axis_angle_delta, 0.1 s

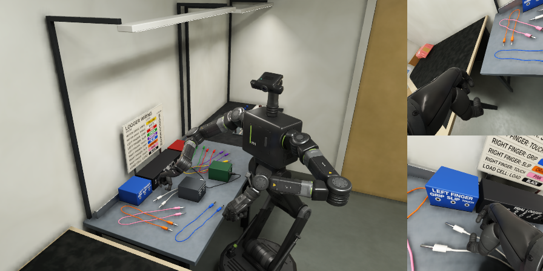R 497 -327 866, 30 7 -95, 22 -97 0, 17, tips 17 25 106, 17 69 108, 6 44 74, -10 40 66, -21 39 60. L 439 244 999, 0 0 -100, -94 34 0, 17, tips 17 -25 106, 17 -69 108, 6 -44 74, -10 -40 66, -22 -39 59. Base. Camera 1199 1087 1947, -52 -74 -43, -82 58 -1

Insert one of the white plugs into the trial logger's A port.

right position: 0.5 0.2 -0.4; gripper: 1.7; thumb: 0.0 0.0 0.1; index: 0.0 0.0 0.0; middle: 0.0 0.0 0.0; ring: 0.0 0.0 0.0; little: 0.0 0.0 0.0
left position: 0.0 0.0 0.0; gripper: 1.6; thumb: 0.0 0.0 0.0; index: 0.0 0.0 0.0; middle: 0.0 0.0 0.1; ring: 0.0 0.0 0.0; little: 0.0 0.0 0.0
base: 0.0 0.0 0.0
